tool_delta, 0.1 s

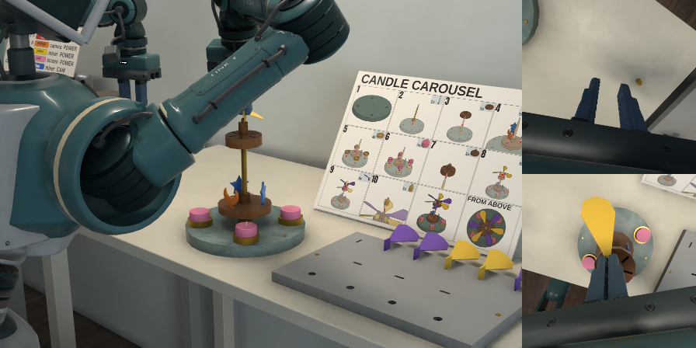R -33 277 1327, 5 98 20, 97 0 -23, 2. L -261 320 1488, 0 100 0, -89 0 46, 25. Base. Camera 496, 0 29 96, 100 1 0

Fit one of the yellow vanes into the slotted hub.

R501502502500500499498 L500500500 B500500500
